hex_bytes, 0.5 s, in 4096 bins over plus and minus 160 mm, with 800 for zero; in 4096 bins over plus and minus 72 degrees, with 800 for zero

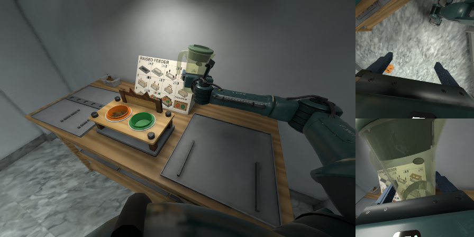R 80 252 595, -3 8 100, 99 14 2, 94. L -455 258 14, 0 100 1, 43 1 -90, 110. Base. Head -15 42. Camera 532, 0 67 74, 100 0 0

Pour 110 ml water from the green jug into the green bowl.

78E27950E9A47BE8AC3D5800800800800800800000800800800800800
